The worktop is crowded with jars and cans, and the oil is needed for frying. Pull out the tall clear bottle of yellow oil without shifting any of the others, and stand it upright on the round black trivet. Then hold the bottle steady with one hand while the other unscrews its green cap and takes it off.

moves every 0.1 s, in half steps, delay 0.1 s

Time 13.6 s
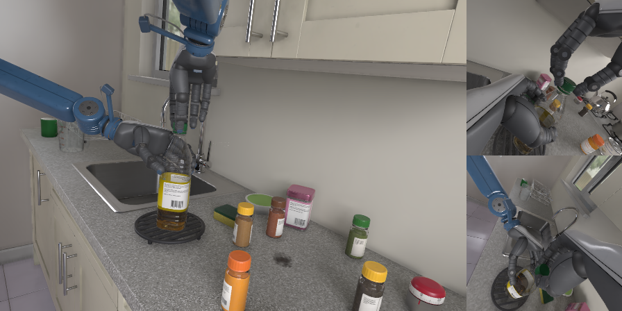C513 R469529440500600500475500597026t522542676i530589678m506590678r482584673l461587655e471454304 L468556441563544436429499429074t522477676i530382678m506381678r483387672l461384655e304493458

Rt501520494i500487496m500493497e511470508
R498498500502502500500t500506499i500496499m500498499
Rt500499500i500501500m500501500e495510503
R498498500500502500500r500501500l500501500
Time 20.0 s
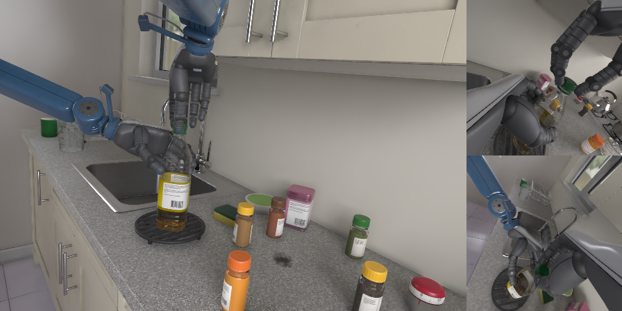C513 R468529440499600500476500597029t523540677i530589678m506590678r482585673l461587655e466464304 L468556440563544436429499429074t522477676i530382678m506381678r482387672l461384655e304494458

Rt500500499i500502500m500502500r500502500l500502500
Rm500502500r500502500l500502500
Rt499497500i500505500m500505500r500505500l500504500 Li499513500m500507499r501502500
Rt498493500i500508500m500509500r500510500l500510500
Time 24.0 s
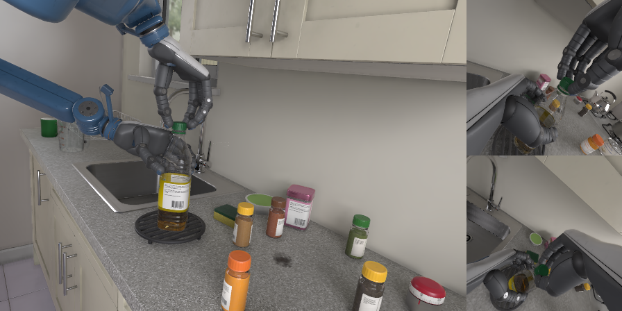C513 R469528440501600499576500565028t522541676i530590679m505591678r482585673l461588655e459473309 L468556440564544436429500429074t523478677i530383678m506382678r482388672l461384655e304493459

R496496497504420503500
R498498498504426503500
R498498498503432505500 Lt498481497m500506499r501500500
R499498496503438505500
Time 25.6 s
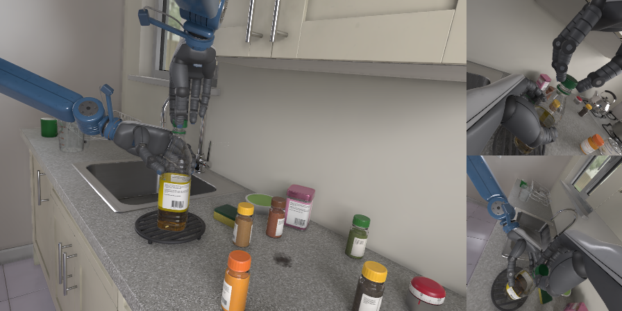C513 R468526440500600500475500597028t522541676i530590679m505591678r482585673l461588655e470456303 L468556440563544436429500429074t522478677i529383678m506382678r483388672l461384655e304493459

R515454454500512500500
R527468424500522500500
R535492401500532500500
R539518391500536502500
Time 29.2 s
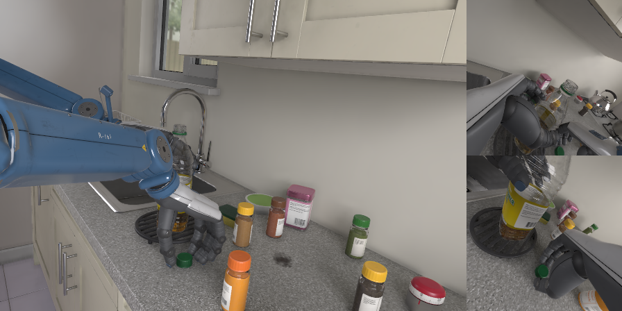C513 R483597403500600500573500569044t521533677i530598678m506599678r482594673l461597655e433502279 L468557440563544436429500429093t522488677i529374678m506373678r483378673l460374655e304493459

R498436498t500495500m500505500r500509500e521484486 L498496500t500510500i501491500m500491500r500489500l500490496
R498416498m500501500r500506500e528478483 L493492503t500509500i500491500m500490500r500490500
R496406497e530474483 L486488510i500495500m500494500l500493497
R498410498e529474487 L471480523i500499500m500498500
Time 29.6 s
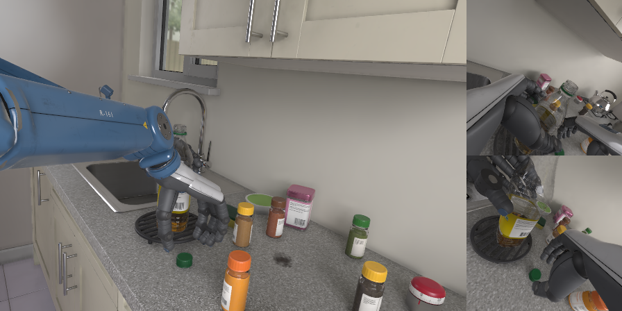C513 R483585403500600501573500569060t521526677i530607678m506608678r482607673l461611655e436500275 L468556440563544436429500429122t521504677i530360678m506360678r483363673l461363651e304493460

R496424499e526478493 L458472537i500502500m500502500
R498448502e521484498 L448464551i500502500
R496468501 L442458556
R498484498 L447460553
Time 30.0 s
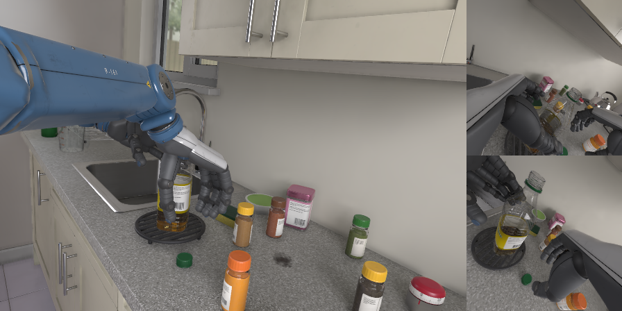C513 R483569403500600501573499569060t521526677i530607678m506607678r482608673l461611655e440496273 L460551448563544437429500429125t521506677i530360678m506359678r483360673l461360650e300480473

R498492498 L456466540
L469476525
L481484513
L491490502
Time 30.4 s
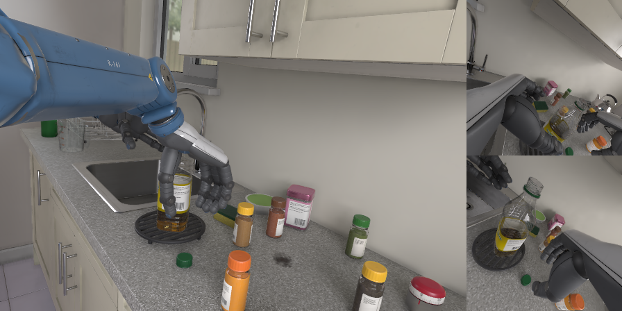C513 R482567403500600500573500569060t521526677i530607678m506607678r482608673l461611655e441495272 L451545458563544437429500429125t521506677i530360678m506360678r483360673l461360650e299461490

hold
hold
hold
hold
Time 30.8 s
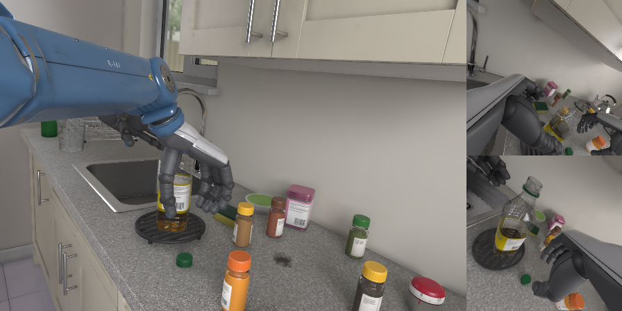C513 R483567403500600500573500569060t521526677i530607678m506607678r482608673l461611655e441495272 L450544458563544436429500429125t521506677i530360678m506360678r483360673l461360650e300458492

hold
L496498499
L496498501
hold
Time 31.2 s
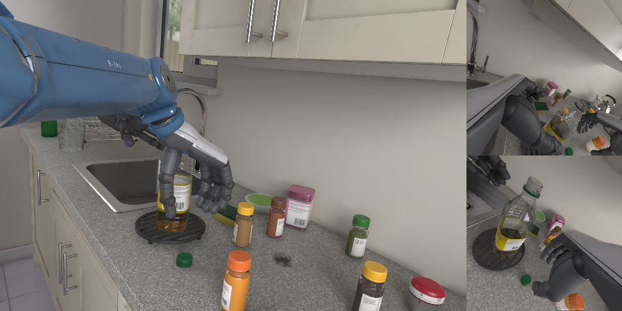C513 R482567403500600500573500569060t521526677i530607678m506607678r482608673l461611655e441495272 L450544459563544436429500429125t521506677i530360678m506360678r483360673l461360650e300458492

hold
hold
hold
hold
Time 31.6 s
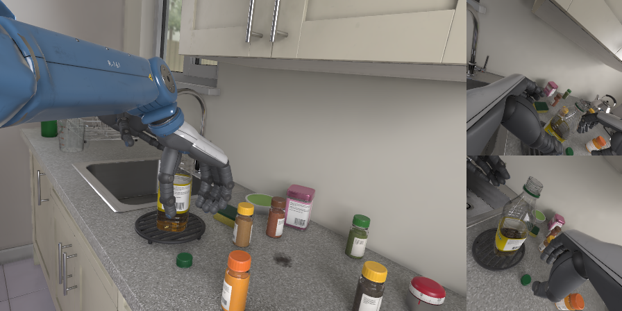C513 R482567403500600500573500569060t521526677i530607678m506607678r482608673l461611655e441495272 L450544459563544436429500430125t521506677i530360678m506360678r483360673l461360650e300458493

hold
hold
hold
hold
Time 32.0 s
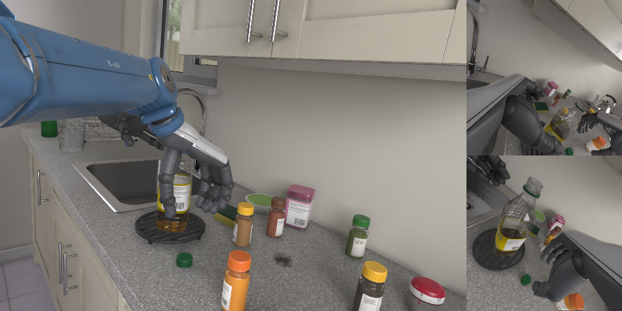C513 R482567403500600500573500569060t521526677i530607678m506607678r482608673l461611655e441495272 L450544459563544436429500430125t521506677i530360678m506360678r483360673l461360650e300458493

done
